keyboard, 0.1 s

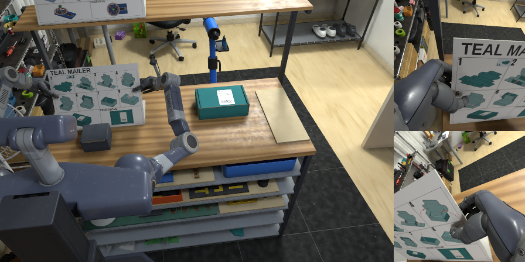R -312 893 1199, -90 43 -4, 11 31 95, 31, tips 15 24 124, 21 70 126, 4 70 126, -12 70 122, -27 72 109. L -688 891 1155, 66 75 -2, 31 -31 -90, 31, tips 15 -24 124, 21 -70 125, 4 -70 125, -13 -71 122, -27 -73 109. Base. Camera 1926, -2 71 71, 100 2 0

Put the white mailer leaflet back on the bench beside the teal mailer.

R> x2 thumb 0 3 0 index 0 -3 0 middle 0 -3 0 ring 0 -3 0 little 0 -3 0 L> x2 thumb 0 -2 0 index 0 2 0 middle 0 3 0 ring 0 3 0 little 0 2 0
